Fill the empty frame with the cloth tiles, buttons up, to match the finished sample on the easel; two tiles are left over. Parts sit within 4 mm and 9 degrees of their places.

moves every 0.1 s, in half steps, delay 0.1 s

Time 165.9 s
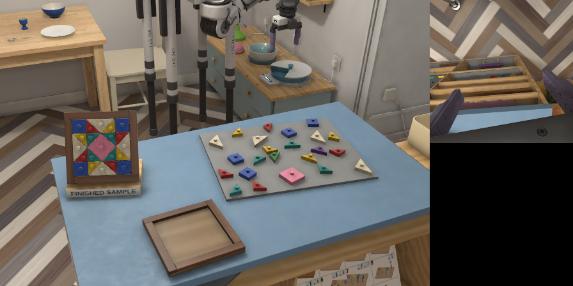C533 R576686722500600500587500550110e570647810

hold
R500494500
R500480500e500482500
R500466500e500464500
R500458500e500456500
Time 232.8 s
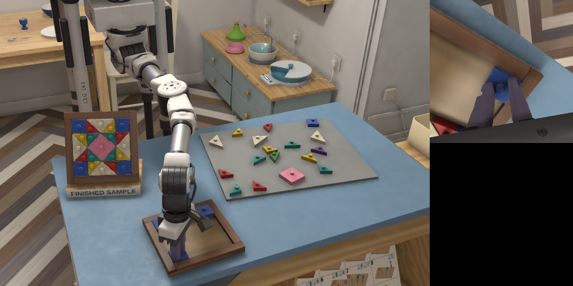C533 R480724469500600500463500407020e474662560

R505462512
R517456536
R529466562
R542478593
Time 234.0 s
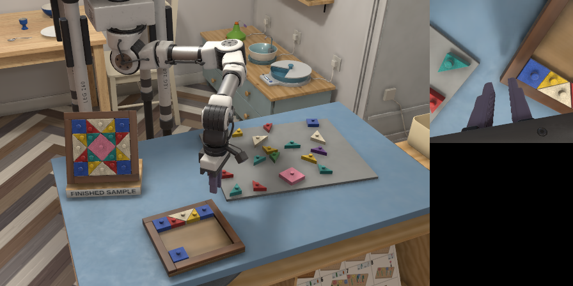C533 R505714526501600499461499408020e517650613

R556498625
R555498624501502502500
R556498623
R557498624501502502500
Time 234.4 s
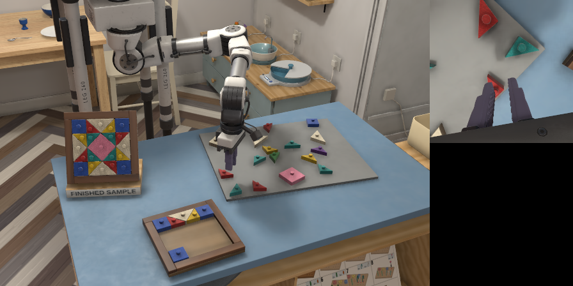C533 R517714553500600499459499409020e520649640

R556498625
R555500624503502500500
R553500622e467510604
R554504620501502502500e462512597
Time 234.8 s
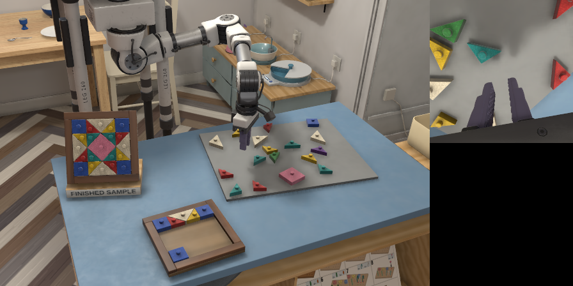C533 R530713580500600500458500409020e516648667

R551508614
R545514598
R535520575
R521524547
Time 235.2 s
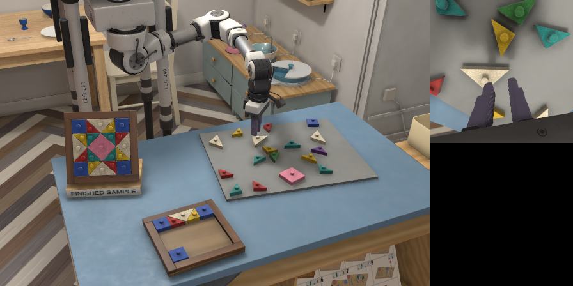C533 R540716603500600500458500409020e507650686

R511524525
R503514510
hold
R500500500
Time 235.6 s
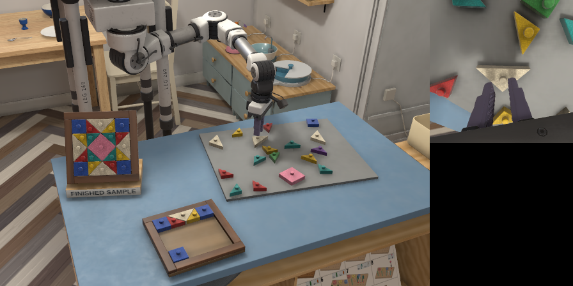C533 R542719608500600500458500409020e505652690

hold
R500502500
R499510496
R498520494
R499524496
R500520497
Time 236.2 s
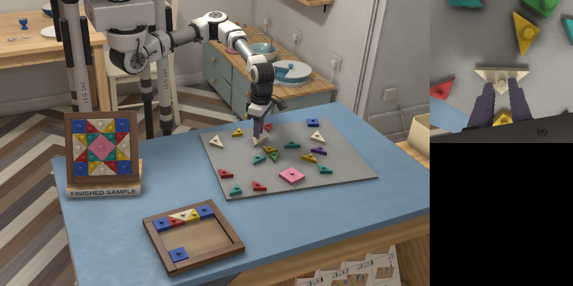C533 R542722608499600500458500409020e506654689

R500510500
R500504500
hold
R500500500500502500480
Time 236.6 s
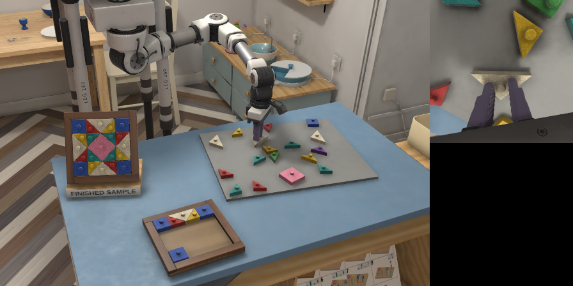C533 R542724607500600500458500409020e506655689

hold
hold
hold
hold
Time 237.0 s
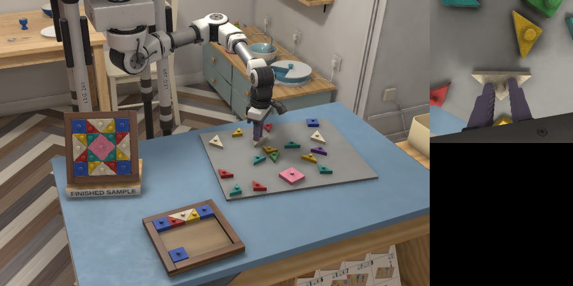C533 R542724607500600500457500410011e506655689

hold
hold
hold
R499478498
R495458491
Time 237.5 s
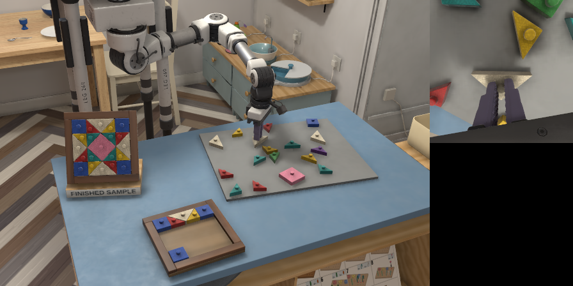C533 R542724607500600500457500410010e506655689

R485454473
R473460449500506500500
R456472420500518500500
R443484399500532500500
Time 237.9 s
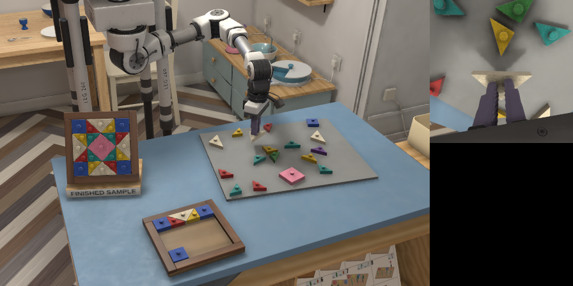C533 R536714596500600500451500413010e509649683

R439492390500546500500
R439496390498556501500
R440498391498562501500
R441498393500564500500e529512400
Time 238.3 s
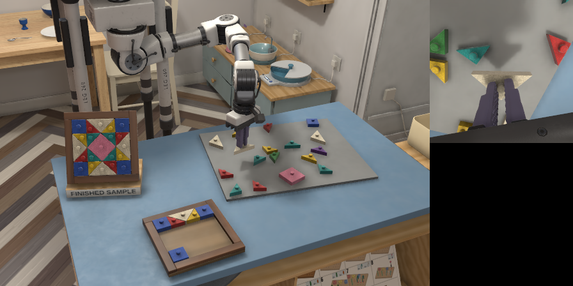C533 R524713575500600500425500434010e516649668

R441500393500564500500
R441500393498562501500
R441500393497562500500
R440500394499564498500
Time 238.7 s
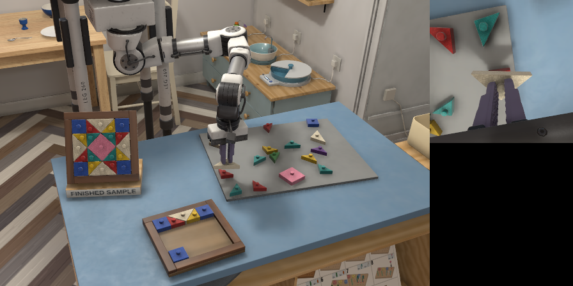C533 R511713552499600501403500477010e521651645

R441500396500564500500
R442500394498562501500
R441500393498562501500
R441498393499562498500
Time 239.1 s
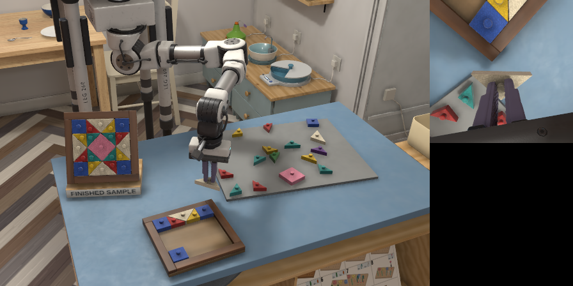C533 R498713529500600501403499524010e519652620

R441498393499562498500
R440500391498562501500
R440502391498554501500
R441504393497542500500
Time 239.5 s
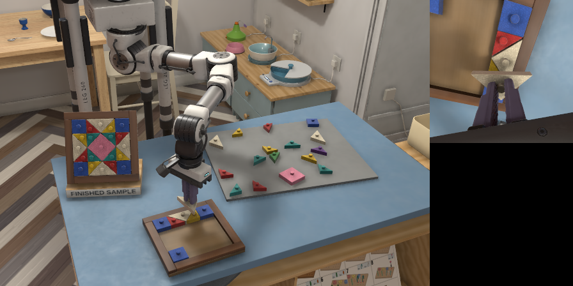C533 R485713505499600501425499566010e510654595

R450506406499526498500
R461508426499514498500
R474510451
R487514472
